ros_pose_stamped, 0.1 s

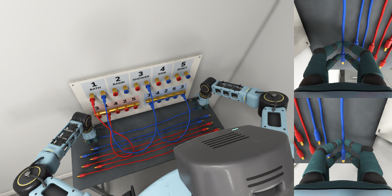R 509 -346 54, 0 0 -100, 100 3 0, 2, tips 19 -8 132, 19 10 132, -19 13 131, -19 -11 131. L 492 318 54, 0 0 -100, -100 0 0, 3, tips 19 9 132, 19 -10 132, -19 -12 130, -19 12 130. Base. Camera 53 144 970, 55 -18 -82, -29 -96 1
right_pose: {position: {x: 0.5092, y: -0.3464, z: 0.0539}, orientation: {x: 0.697, y: 0.717, z: 0.000, w: 0.003}}
right_gripper: {position: 0.0024}
right_thumb: {thumb_x: 0.0186, thumb_y: -0.0084, thumb_z: 0.1317}
right_index: {index_x: 0.0186, index_y: 0.0102, index_z: 0.1317}
right_middle: {middle_x: -0.0186, middle_y: 0.0126, middle_z: 0.1311}
right_ring: {ring_x: -0.0186, ring_y: -0.0110, ring_z: 0.1309}
left_pose: {position: {x: 0.4918, y: 0.3183, z: 0.0543}, orientation: {x: -0.706, y: 0.709, z: -0.001, w: 0.002}}
left_gripper: {position: 0.0025}
left_thumb: {thumb_x: 0.0186, thumb_y: 0.0092, thumb_z: 0.1317}
left_index: {index_x: 0.0186, index_y: -0.0096, index_z: 0.1318}
left_middle: {middle_x: -0.0186, middle_y: -0.0115, middle_z: 0.1301}
left_ring: {ring_x: -0.0186, ring_y: 0.0116, ring_z: 0.1301}
base: {forward: 0.0000, left: 0.0000, turn_left: 0.000}

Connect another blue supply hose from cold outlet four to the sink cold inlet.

right_pose: {position: {x: 0.5097, y: -0.3468, z: 0.0536}, orientation: {x: 0.697, y: 0.717, z: -0.002, w: 0.000}}
right_gripper: {position: 0.0000}
right_thumb: {thumb_x: 0.0186, thumb_y: 0.0168, thumb_z: 0.1165}
right_index: {index_x: 0.0186, index_y: -0.0251, index_z: 0.1074}
right_middle: {middle_x: -0.0186, middle_y: -0.0213, middle_z: 0.1096}
right_ring: {ring_x: -0.0186, ring_y: 0.0222, ring_z: 0.1092}
left_pose: {position: {x: 0.4932, y: 0.3183, z: 0.0541}, orientation: {x: -0.706, y: 0.708, z: 0.001, w: 0.000}}
left_gripper: {position: 0.0000}
left_thumb: {thumb_x: 0.0186, thumb_y: -0.0157, thumb_z: 0.1169}
left_index: {index_x: 0.0186, index_y: 0.0261, index_z: 0.1080}
left_middle: {middle_x: -0.0186, middle_y: 0.0193, middle_z: 0.1112}
left_ring: {ring_x: -0.0186, ring_y: -0.0200, ring_z: 0.1103}
